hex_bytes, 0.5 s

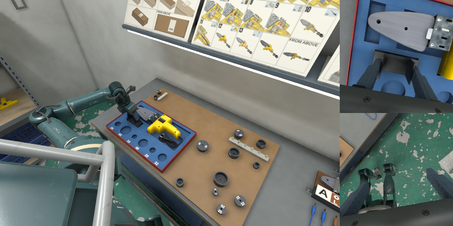R 208 402 -124, 0 100 0, 29 0 -96, 110. L -230 674 663, 14 98 17, 76 0 -65, 57. Base. Camera 1561, -3 71 71, 100 4 0

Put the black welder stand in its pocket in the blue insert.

8008008008008008000007DA7FF88980080080097C800800800
